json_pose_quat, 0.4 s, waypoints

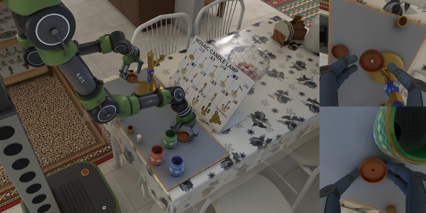R 548 -266 793, 0 0 -100, -49 87 0, 53, tips 0 -36 146, 12 35 147, -12 35 147. L 501 131 890, 0 -1 -100, 98 18 -1, 63, tips 0 40 145, 12 -40 146, -12 -40 147. Base. Camera -51 -923 1892, 40 57 -72, 84 -54 3
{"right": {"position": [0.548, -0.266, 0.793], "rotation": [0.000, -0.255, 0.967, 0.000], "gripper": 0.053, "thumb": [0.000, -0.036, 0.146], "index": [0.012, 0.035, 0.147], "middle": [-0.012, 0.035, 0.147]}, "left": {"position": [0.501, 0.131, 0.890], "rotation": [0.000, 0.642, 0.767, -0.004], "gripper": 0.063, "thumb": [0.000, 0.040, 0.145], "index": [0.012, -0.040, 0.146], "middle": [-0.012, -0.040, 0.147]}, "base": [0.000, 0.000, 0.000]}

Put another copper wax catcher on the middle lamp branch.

{"right": {"position": [0.548, -0.266, 0.792], "rotation": [0.000, -0.258, 0.966, 0.000], "gripper": 0.036, "thumb": [0.000, -0.020, 0.142], "index": [0.012, 0.025, 0.145], "middle": [-0.012, 0.024, 0.145]}, "left": {"position": [0.492, 0.126, 0.920], "rotation": [-0.002, 0.478, 0.878, -0.012], "gripper": 0.068, "thumb": [0.000, 0.043, 0.145], "index": [0.012, -0.042, 0.146], "middle": [-0.012, -0.042, 0.147]}}
